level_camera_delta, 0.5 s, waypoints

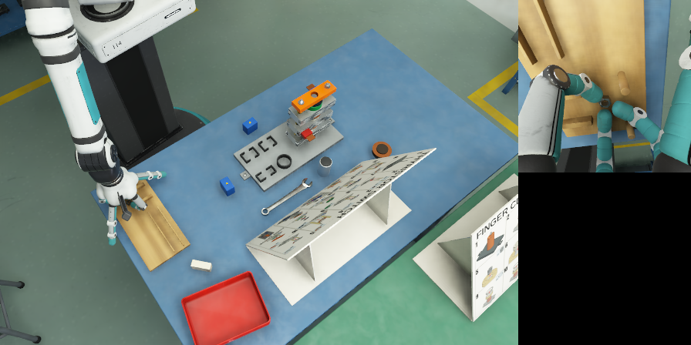R -358 1015 474, 1 100 0, -87 0 48, 19, tips 0 -17 133, 112 -36 129, 10 14 133, -10 14 133, -113 -36 129. Base. Camera 1025, 0 87 49, 100 0 0

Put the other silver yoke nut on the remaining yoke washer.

R500500500500500500487t500507500i500500500m497495500r504494500l500500500 B500500500
